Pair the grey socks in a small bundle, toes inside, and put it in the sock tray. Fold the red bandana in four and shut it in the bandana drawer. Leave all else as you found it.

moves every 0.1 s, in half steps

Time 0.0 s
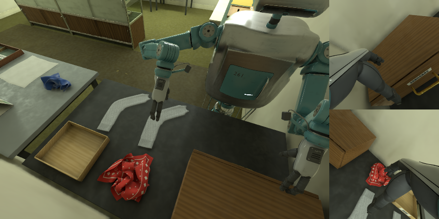C554 R496624345500600500465500406096t515488623i521606624m504606625e478607428 L599629282500600500536500593096t515512623i521394624m504394625e646636330

hold
B499498500
B498491500
B496482500
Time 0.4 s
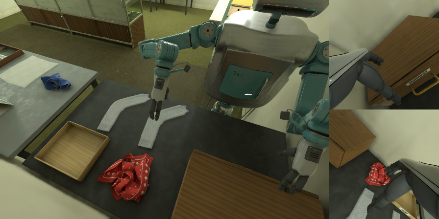C554 R494624346500600500465500406096t515488623i521606624m504606625e477607429 L597629283500600500536500593096t515512623i521394624m504394625e645636331

B493473499
B490465499
B489458499
B487451499
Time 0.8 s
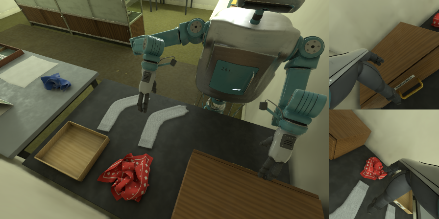C554 R480624356500600500464500407096t515488623i521606624m504606625e465607438 L583629294500600500536500593096t515512623i521394624m504394625e632636340

B486446499
B485441499
B484438498
B483436498
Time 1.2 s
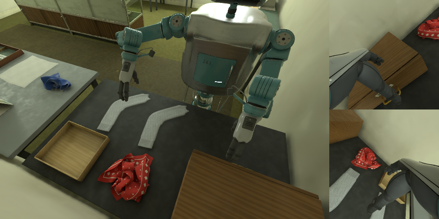C554 R457624373500600500464500407096t515488623i521606624m504606625e443607454 L559629310500600500536500593096t515512623i521394624m504394625e610636355

B483435498
B483434499
B483436499
B484439498
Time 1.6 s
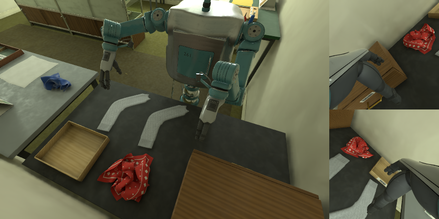C554 R432624391500600500463500407096t515488623i521606624m504606625e419607473 L534629328500600500537500593096t515512623i521394624m504394625e586636373

B485442498
B486447499
B487453499
B489459499
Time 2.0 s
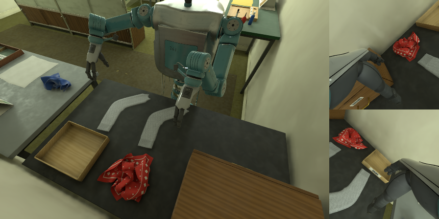C554 R413624406500600500463500407096t515488623i521606624m504606625e399607488 L515629342500600500537500593096t515512623i521394624m504394625e565636387

B492467499
B494475500
B496484500
B498492500
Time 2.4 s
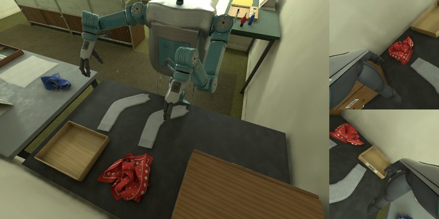C554 R405624412500600500463500407096t515488623i521606624m504606625e389607495 L506629348500600500537500593096t515512623i521394624m504394625e555636394

hold
hold
hold
hold
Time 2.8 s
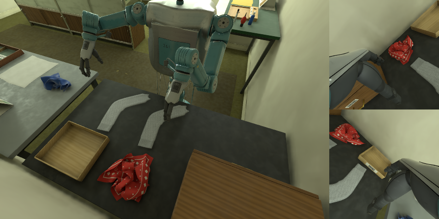C554 R405624412500600500463500407096t515488623i521606624m504606625e389607496 L507629347500600500537500593096t515512623i521394624m504394625e555636394

hold
R502500499
R506502495499500496500
R512506490497498490500
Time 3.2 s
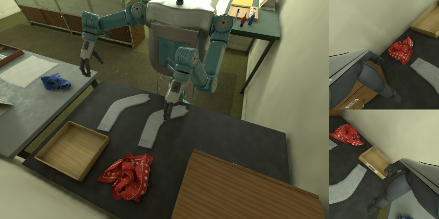C554 R406625411502600499463500407096t515488623i521606624m504606625e389608495 L507629347500600500537500593096t515512623i521394624m504394625e555636394

R523510484495498484500e500500500
R532512479495498478500e500500497
R540512473495498471500e501502494
R546514468492500465500e501504494
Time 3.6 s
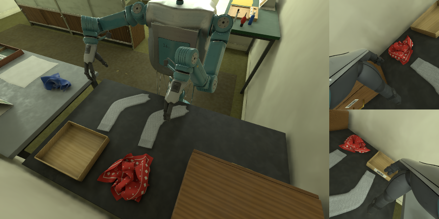C554 R414627406520598495465503406096t515488623i521606624m504606625e389608494 L507629348500600500537500593096t515512623i521394624m504394625e555636395

R554514464490502456500e502506493
R559510462490504449500e502508493
R564504458490506444500e502508490
R564498456493510437500e502508490
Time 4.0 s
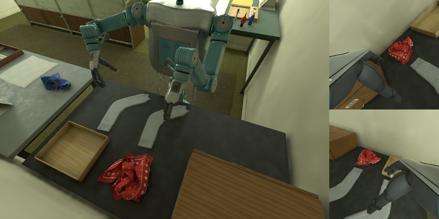C554 R428628397555582488464510407096t515488623i521606624m504606625e389610492 L507629348500600500537500593096t515512623i521394624m504394625e555636394

R560494454493514431500e504508489
R553488452495520427500e504510489
R543482448497524420500e504510489
R526478443499530416500e504510486
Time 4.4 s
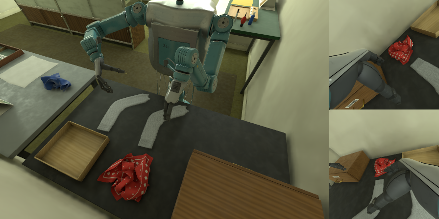C554 R440624385588540474461529413096t515488623i521606624m504606625e390612489 L507629348500600500537500593096t515512623i521394624m504394625e555636395

R504480438502536413500e504510486
R481484435504540409500e506512485
R457492434506546408500e506512485
R433504436509554406500e506512485
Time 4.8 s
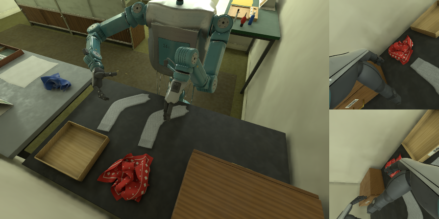C554 R434619370582481446465558426096t515488623i521606624m504606625e391614486 L507629348500600500537500593096t515512623i521394624m504394625e555636394

R414512441514558393500
R407518452519558377500
R410528465520552366500
R414542477519550364500e510514484
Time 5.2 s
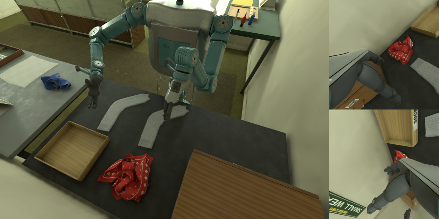C554 R412622360514443419507582443096t515488623i521606624m504606625e393619483 L507629348500600500537500593096t515512623i521394624m504394625e555636394

R416562488517550365500e509510485
R422580499513552369500e509512485
R430602513511556373500e510518487
R435622527510562379500e511516486
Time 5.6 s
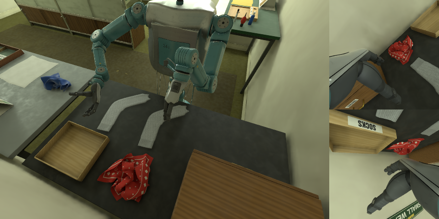C554 R393642361437475427553555436096t515488623i521606624m504606625e396622480 L507629347500600500537500593096t515512623i521394624m504394625e555636394

R433642551513574389500e511514486
R436656577517584407500e511512486
R447652597520590422500e510510484
R471618585512586429500e511508478
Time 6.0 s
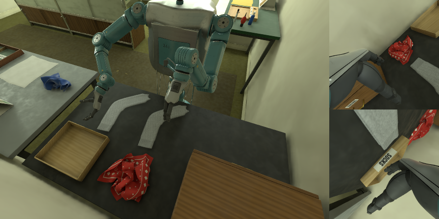C554 R380676380409535479533531411096t515488623i521606624m504606625e398625477 L507629348500600500537500593096t515512623i521394624m504394625e555636395

R504564540497574426500e511504473
R535516490482558424500e512500467
R553490460477546426500e514498466
R558478454476538429500e513498469
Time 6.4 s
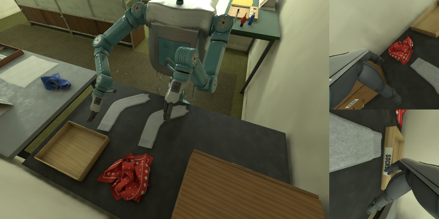C554 R388682379437578504504509400096t515488623i521606624m504606625e401625470 L507629347500600500537500593096t515512623i521394624m504394625e555636394

R560472457480534434500e511498473
R558470461482530440500e510498477
R554470464486526447500e509498480
R546470468488522453500e507498484
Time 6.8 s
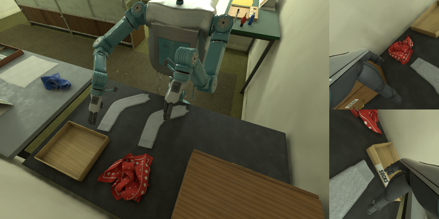C554 R402676371477597503484499401096t515488623i521606624m504606625e403625465 L507629347500600500537500593096t515512623i521394624m504394625e555636395

R538472474490516462500e504498486
R532476479493512469500e504498489
R524482486494510477500e504498492
R515486490496506485500
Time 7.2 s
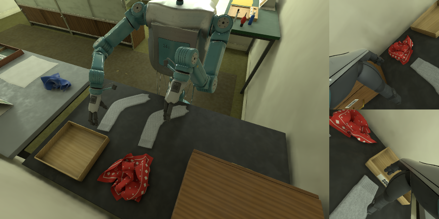C554 R409671366498600499474498403096t515488623i521606624m504606625e404624463 L507629347500600500537500593096t515512623i521394624m504394625e555636394

R509494495499502493500
hold
R500500500
hold
hold
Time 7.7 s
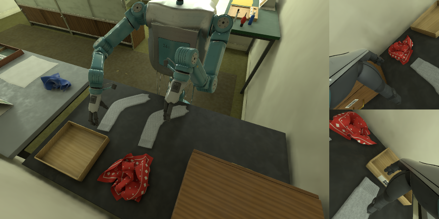C554 R410671366500600499474499403096t515488623i521606624m504606625e404624462 L507629348500600500537500593096t515512623i521394624m504394625e555636394

R500504500t500505501i500495501m500495500 L515520509500504500500t500496501i500505501m500505500e534514501
R500508500t500510501i500490501m500489500 L532544518500510500500t500490501i500510501m500511500e571526505
R502510499t500511501i500488501m500488500 L549564525500514500500t500490501i500512501m500512500e592540518
R500510500t500513500i500488500m500488500 L555576530500516500500t500488500i500512500m500512500e590550538
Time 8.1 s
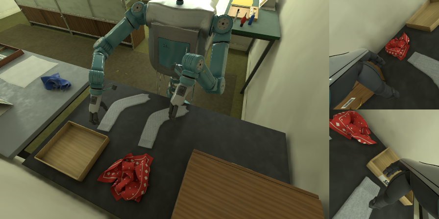C554 R410672366500600499474499403081t515499624i521594626m504595625e404624462 L514639351500600499544500590081t515502624i521406626m504405625e567641396

R500512500t500512500i500489500m500488500 L558582533500518500500t500488500i500511500m500512500
R500512500t500512500i500489500m500488500 L558580533501518502500t500488500i500511500m500512500
R500512500t500513500i500489500m500488500 L553578534503518500500t500488500i500511500m500512500
R500514500t500506500i500493500 L543574534502518499500t500489500i500511500m500511500
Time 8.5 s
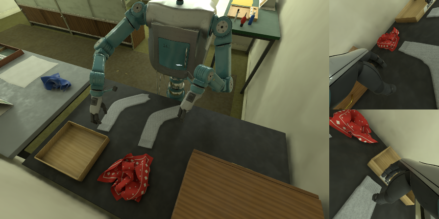C554 R410675366499600499474499403051t515514624i521580626m504580625e405625462 L526656359500600500556500583052t515487624i521420626m504420625e585652409

R500514500t500507499m500498499 L526568538500518500500t500492500i500505500m500505500
R501512502t500499500i500498500m500498500 L513560541500518500500t500497500i500504500m500504500
R498510501t500503500i500496500m500496500 L495552545500518500500t500498500
R498508501t500505500i500495499m500498500 L479544548500516500500t500496499i500505499m500503499
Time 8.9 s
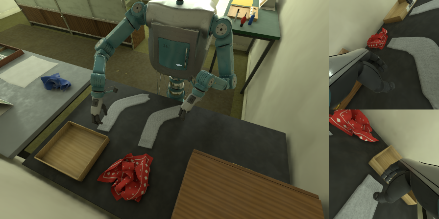C554 R410678366500600499474499403044t515517624i521576626m504576625e405626462 L527669368500600500566500575041t515482624i521426626m504426625e595656420

R500508500t501519497i500488498m500495499 L462536551500516500500t500499500i500501500m500501500
R500508500t499500500i500499500m500499500 L449530554500518500500i500499500
R500508500t500496501i500503501 L433522557500518500500
R500508500 L421516558500518500500
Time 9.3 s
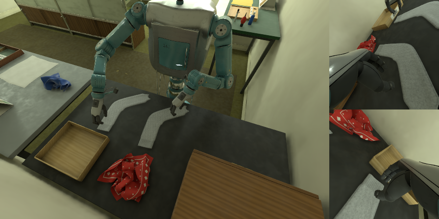C554 R410679366500600499474499403038t515521624i521573625m504574625e406627462 L515674380500600499576501566040t515481624i521426625m504426625e592659425

R500508500i500502500 L417514559501518502500
R500508500t500499500 L415516561501518502500
R500506500 L415514561500516500500
R500506500 L415512561498516501500e449506500
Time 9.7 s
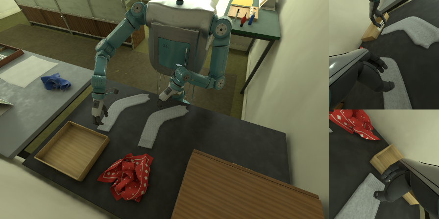C554 R410681366499600499474499403040t515519625i521574625m504575625e406628462 L497678393500600499583501556040t515481624i521426625m504426625e580662427

R500508500497502500500 L415512561500518503500e461494477
R500508500 L417514559501518502500e465484456
R500506500500500500500 L417514559500518500500e455484464
R500506500 L417516559500518500500e443492490
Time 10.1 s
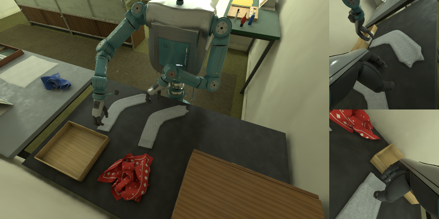C554 R410682366500600498473498404040t515519625i521574625m504575625e407628463 L479681406499600499590501544040t515481624i521426625m504426625e570660421

R500506500 L415514561501518502500e435498509
R500508500 L420512560500516503500e436498516
R500506500 L434510548500514503500
R500504500 L451508535501510502500
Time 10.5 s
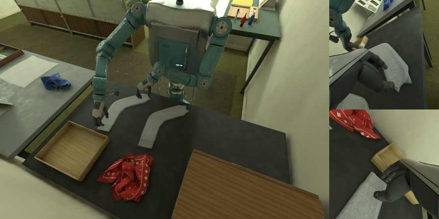C554 R410684366500600498473498404040t515519625i521574625m504575625e407629463 L464683418499600499594502533040t515481624i521426625m504426625e557659424

L474504519
hold
L498500501
hold
R502502499 L500504500
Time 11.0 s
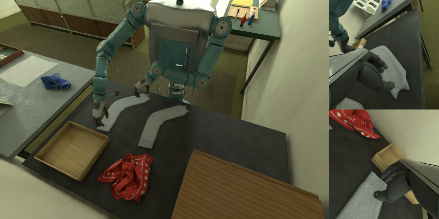C554 R410684366500600498473498404040t515519625i521574625m504575625e407629463 L461684419498600500595502533040t515481624i521426625m504426625e554658425

R501514494500498500500 L497514497
R498528491500496500500 L495526497500498500500e502496493
R497530493 L493530498e503494487
R498526494 L495526497500498500500e503496487
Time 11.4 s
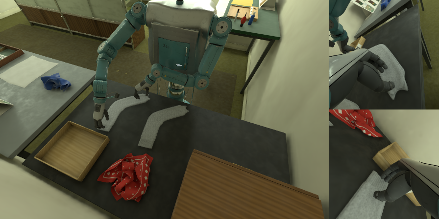C554 R409688365500600498475498403040t515519625i521574625m504575625e409630461 L460688419498600500594502533040t515481624i521426625m504426625e554658424

R500522497 L499522498e503500495
R500518500 L500518500e504502499
R500510500 L500512500
hold
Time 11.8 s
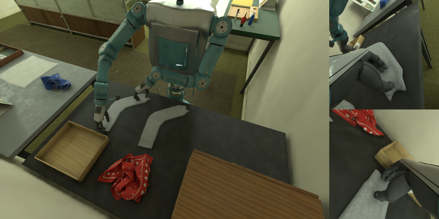C554 R409691364500600498475498403040t515519625i521574625m504575625e410631460 L460691419498600500594502534040t515481624i521426625m504426625e555658423

Lm500499500
hold
Rt500503500i500498500m500498500 Lt500497500i500503500m500503500
R500506503t500505500i500495500m500495500 L499504498t500495500i500505500m500505500
R502506506 L496504498i500505500
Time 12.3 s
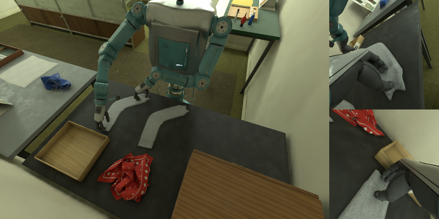C554 R410691364500600498475498403035t515521625i521571625m504571625e410631460 L460691419498600500594502534034t515479624i521429625m504429625e555658423

R501506507t500505500i500495500m500495500 L495504497t500495500i500505500m500505500
R501506507t500505500i500495500m500495500 L495504497t500495500i500505500m500505500
R501506507t500505500 L496506498498500501500i500505500m500505500
R501506507t500505500i500495500m500495500 L496506498t500495500i500506500m500505500
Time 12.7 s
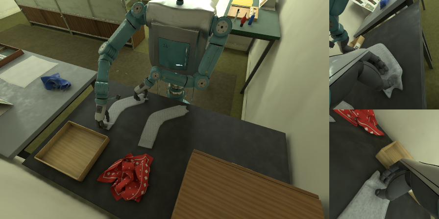C554 R410691366500600498475498403025t514526624i521566625m504566625e409632462 L459691418498600499594502534025t515475625i521435626m504435625e554657423

R498506507t501505500i500495500m500495500 L496506498t500495500i500506500m500505500
R498508507t501505500i500495500m500495500 L495506497t501495500i500506500m500505500
R501508507t500505500i500495500m500495500 L495506497t501495500i500506500m500505500e499496493
R501508507t500505500i500495500m500495500 L495506497t500495500i500506500m500505500e499492486
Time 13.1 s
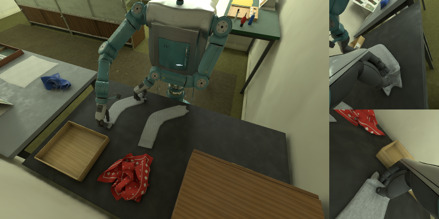C554 R410691367500600498475498403013t515531625i521560625m504560625e409632463 L457691418498600499594503534013t515469625i521441626m504441625e553657422

R501508507498500501500t500505500i500495500m500495500 L495508497t500495500i500507500m500505500e500492484
R499508508t500505500i500495500m500495500 L496508495t500495500i500507499m500505500e500494487
R499508508t500505500i500494500m500495500 L497508497t500494500i500507499m500505500e501496492
R499510506t500505500i500494500m500495500 L497508497500502500500t500494500i500507499m500505500
